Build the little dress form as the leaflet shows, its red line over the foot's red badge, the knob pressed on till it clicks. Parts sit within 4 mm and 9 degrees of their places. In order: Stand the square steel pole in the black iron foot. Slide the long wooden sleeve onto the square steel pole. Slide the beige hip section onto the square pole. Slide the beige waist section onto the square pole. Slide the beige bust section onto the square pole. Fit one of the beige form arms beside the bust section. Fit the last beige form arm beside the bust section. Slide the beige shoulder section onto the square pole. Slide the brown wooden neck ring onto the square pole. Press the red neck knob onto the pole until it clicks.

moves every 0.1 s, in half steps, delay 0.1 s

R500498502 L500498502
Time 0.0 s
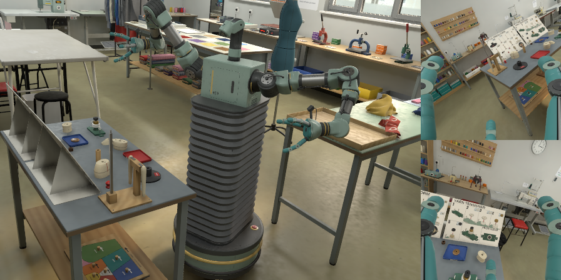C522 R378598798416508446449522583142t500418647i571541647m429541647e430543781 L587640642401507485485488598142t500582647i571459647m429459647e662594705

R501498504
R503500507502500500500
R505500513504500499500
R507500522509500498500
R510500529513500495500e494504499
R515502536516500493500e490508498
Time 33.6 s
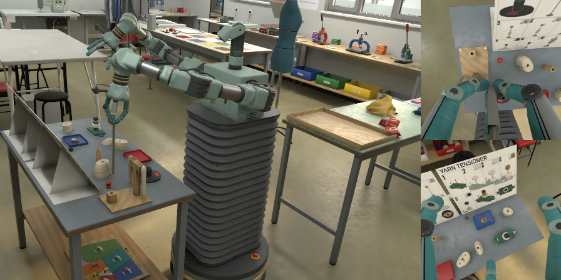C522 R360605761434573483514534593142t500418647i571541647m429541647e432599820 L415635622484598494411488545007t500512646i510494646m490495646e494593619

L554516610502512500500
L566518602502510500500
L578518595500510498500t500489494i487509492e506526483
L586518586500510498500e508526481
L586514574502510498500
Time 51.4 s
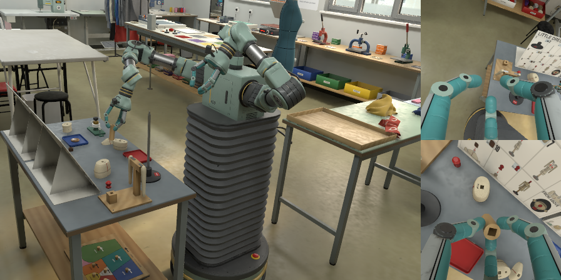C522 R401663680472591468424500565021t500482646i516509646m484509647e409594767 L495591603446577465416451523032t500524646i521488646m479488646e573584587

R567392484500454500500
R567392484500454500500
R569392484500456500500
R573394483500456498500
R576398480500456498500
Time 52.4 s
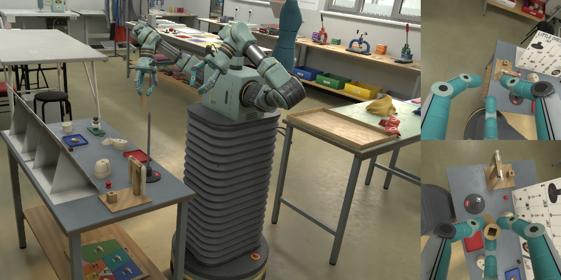C522 R437619671500591458400500499021t500482646i516509646m484509646e418571764 L495591603446576465416451523032t500524646i521488646m479488646e573585587

R545488489500482500500e507486477
R523496497
hold
hold
hold
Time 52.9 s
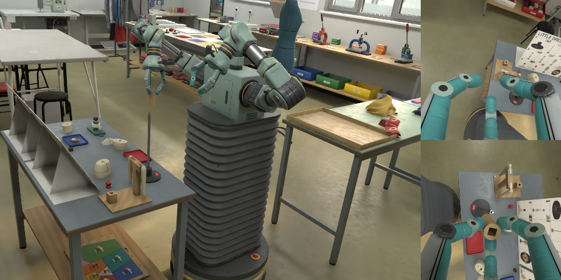C522 R445617668504591458401500489021t500482646i516509646m484509646e420568760 L495591602446577465416451523032t500524646i521488646m479488646e573584587

hold
hold
R498500489504498501500
R495504476510496502500
R494508464516496503500
R494508464518496504500
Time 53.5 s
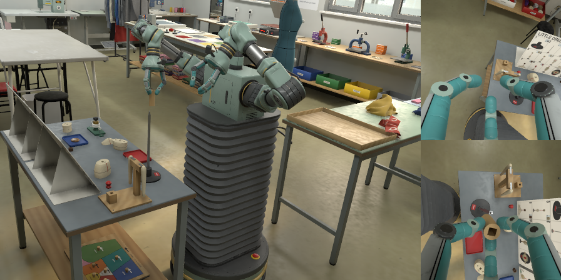C522 R445617667505591459401500488021t500482646i516509646m484509646e421567757 L495591603446576465416451523032t500524646i521488646m479488646e573585587

R498510473
R499512487505498503500
R500516500
R499516504
R501516504
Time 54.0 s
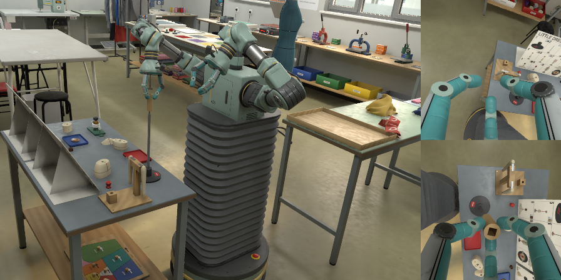C522 R444621661503595469401498485021t500482646i516509646m484509646e422566747 L495591602446577466416451523032t500524646i521488646m479488646e573584587

R502516502
R502518502i497497499m504496498
R502518502
R500516502500500500500
R502514502
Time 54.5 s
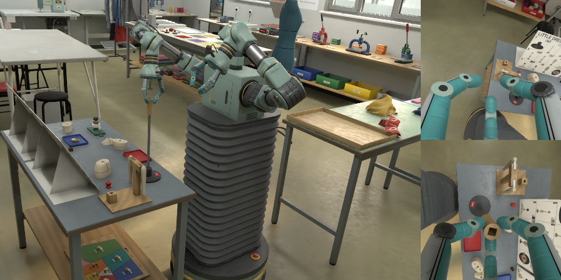C522 R444625661503595469401498485021t500482646i516509647m484509646e421568747 L495591602446577466416451523032t500524646i521488646m479488646e573584587

R501510504
hold
hold
hold
R502510502494500499500
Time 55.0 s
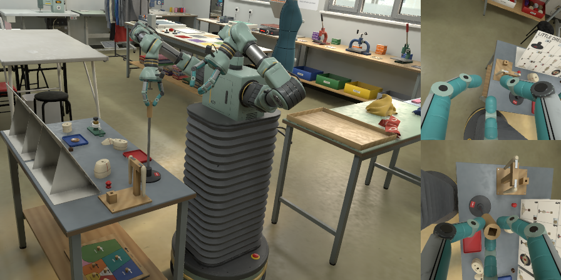C522 R444628661503595469401498485021t500482646i517509647m483509646e420569746 L495591602446577466416451523032t500524646i521488646m479488646e573585587

R501524504488500497500
R501536506484500497500
R500540508482500496500
R501546506482500496500t500505498i496496498
R501554504484500497500i496497498m503498499
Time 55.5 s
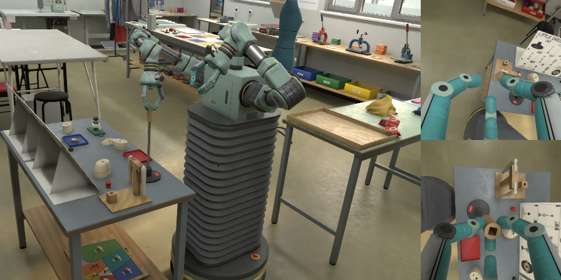C522 R444633661505592461401499486021t500482646i517509647m484508646e417575750 L495591602446576466416451523032t500524646i521488646m479488646e573585587

R501564504488500497500t500504498i496497498
R502570502m502499500
R502576502496500499500
R502578502
R503578505e486546491
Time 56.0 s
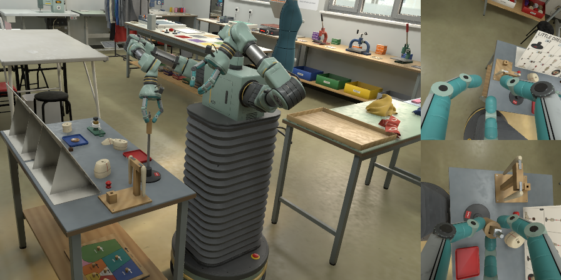C522 R444649661506588454401500486022t500482646i518509647m483509646e412586752 L495591603446577465416451523032t500524646i521488646m479488646e573585587

R502576502498500500500e488544487
R502576502496498499500
R502578502
R501578504
R502576502498500500500i494498498m503498499
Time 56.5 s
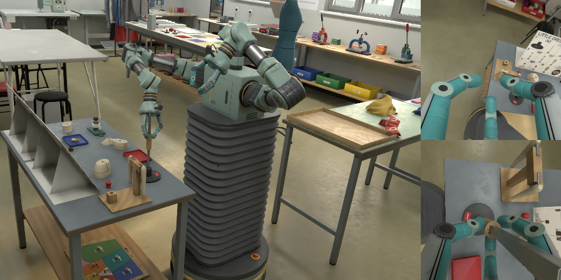C522 R444665661507588453401500485022t500482646i518509647m483509646e409597750 L495591603446577465416451523032t500524646i521488646m479488646e573585587

R502576502496502499500
R502570502
R502556502
R502540502
R502528500
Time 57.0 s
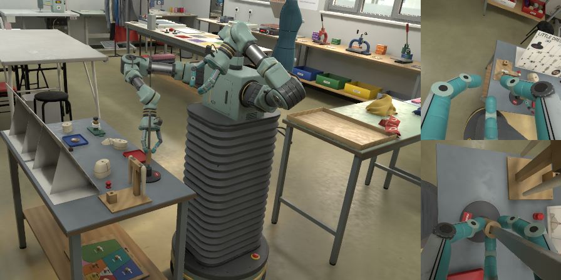C522 R444684662507587451401500486022t500482646i518510648m483509646e407610748 L495591603446577465416451523032t500524646i521488646m479488646e573585587

R502520500
R502512500
hold
Rt500503499i494497497m504499499
hold
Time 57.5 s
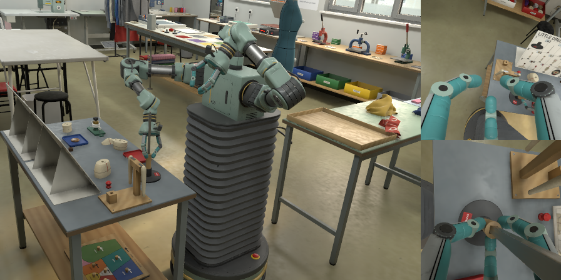C522 R444689662507587451401500486022t500482646i518510648m483509646e407614747 L495591603446576465416451523032t500524646i521488646m479488646e573585587

hold
Rt500501499i497498498m502499499
Rt500500499i500500501m500499500
Rt500498500i501501500m499501500
R502498502t500497500i502501500m497502500
Rt500496500i503502499m496502500
Rt500492500i507504499m493504500
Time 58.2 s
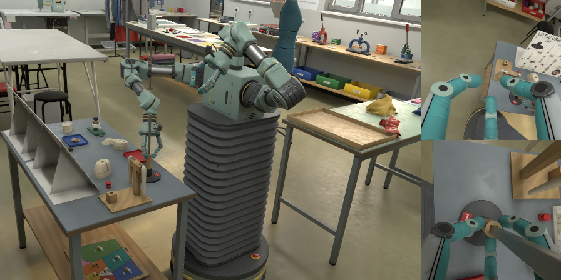C522 R444689661507587451401500486026t500480646i519511648m481510646e407614747 L495591603446577465416451523032t500524646i521488646m479488646e573585587

hold
Rt500495500
Rt500497501i501501500
Rm500501500
hold
hold
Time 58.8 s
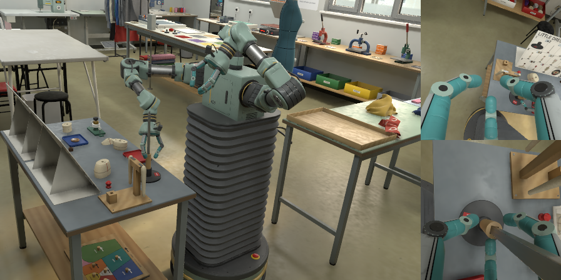C522 R444689661507587451401500486042t500471647i525515647m475514647e407614748 L495591603446577465416451523032t500524646i521488646m479488646e573585587

R499486516t500492500i507504500m493504500
R497474534t500484500i514508500m486508500
R492458556t500480500i517510500m482510500e498462557
R487454569
R471462578498508500500
R450480579498518500500
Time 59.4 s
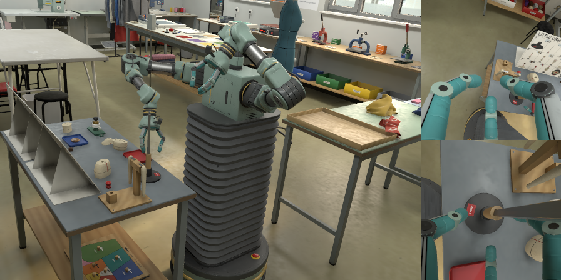C522 R442683670507587451401500486079t500452647i541523647m459524647e407608757 L495591603446576466416451523032t500524646i521488646m479488646e573584587

R423502573496528501500
R403516559496532501500
R392526536494536501500 L500498502
R387530510494538501500
R390530480493538503500e496524489
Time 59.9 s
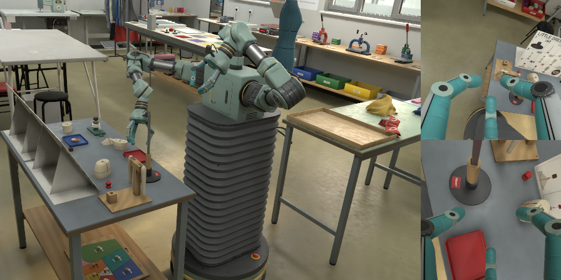C522 R424684684496585448400500507084t500449647i543525647m456525647e409611779 L495591603446576465416451523032t500524646i521488646m479488646e573585587

R397528455493536503500
R416522437494534501500
R433518432496530501500
R455512445496524501500
R474506461498516502500
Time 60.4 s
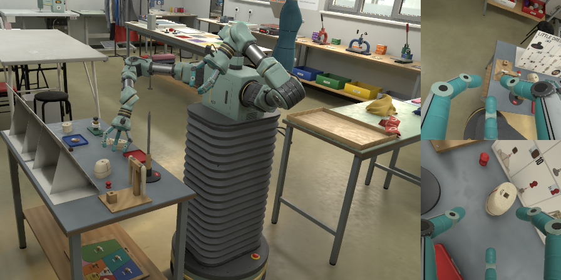C522 R401690675481583447406501534084t500449647i543525647m456525647e407617772 L495591603446577465416451523032t500524646i521488646m479488646e573584587

R489500483498508502500
hold
hold
R502498500
hold
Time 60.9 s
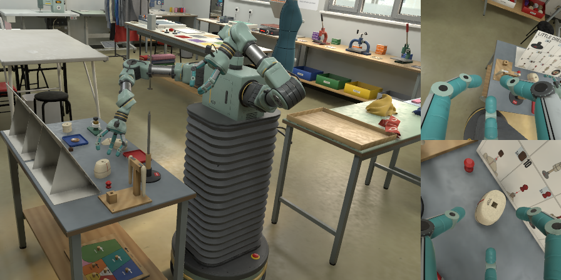C522 R397691669477582447409500541084t500449647i543525647m456525647e407618767 L495591603446576465416451523032t500524646i521488646m479488646e573584587

R500500500
R497508495500498500500
R492520490
R487534483500496500500
R482540478
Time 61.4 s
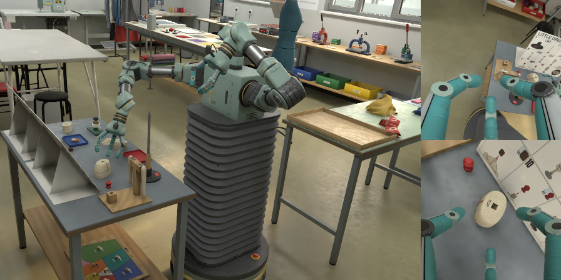C522 R396694668478582447408500540084t500449647i543525647m456525647e407620765 L495591603446576465416451523032t500524646i521488646m479488646e573584587

R485540476
R490534479500498502500
R493528484
R495522485
R497518487
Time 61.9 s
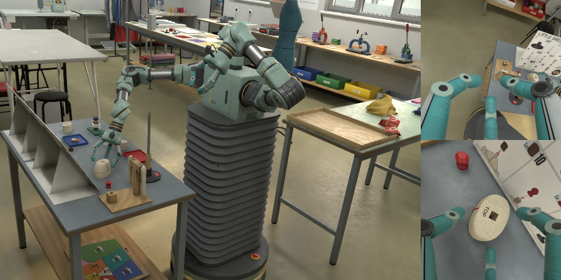C522 R393703663478582447407500538084t500449647i543525647m456525647e407625759 L495591603446577465416451523032t500524646i521488646m479488646e573584587

R496514491
R499508496
hold
hold
hold
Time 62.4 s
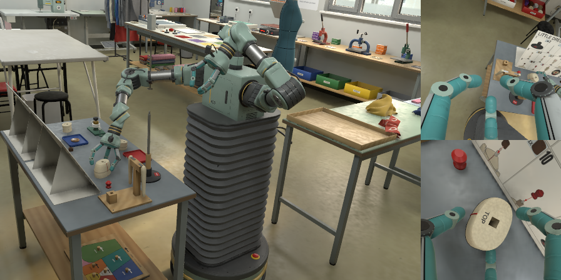C522 R392706661478582447408500538084t500449647i543525647m456525647e407628756 L495591603446577465416451523032t500524646i521488646m479488646e573584587

Rt500505500i496497500m504498500
hold
Rt500505500i496498500m504498500
Rt500505500i495498500m504498500
Rt500505500i495498500m504497500
Rt500505500i495497500m504497500
